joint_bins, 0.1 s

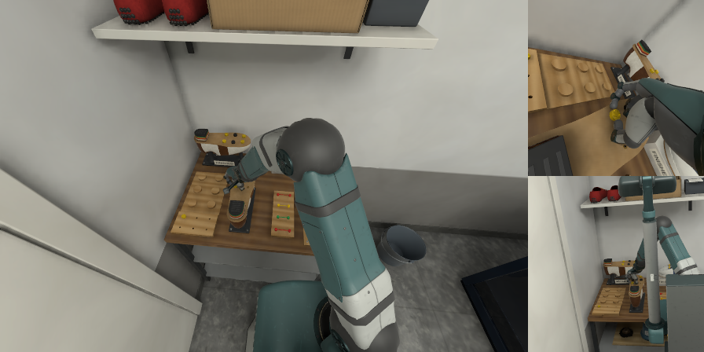R joints -35 35 110 -2 0, 520 343 127, 0 0 -100, 82 58 0, 4, tips 7 33 106, 29 59 108, 6 44 70. Torso joints 652. Base. Head 5 50. Camera 17 180 813, 64 6 -77, 9 -100 0

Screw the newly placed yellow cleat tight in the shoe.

128 128 128 128 128 0 130 129 128 127 127 128 128 128 128 128 128 128 128 128 128
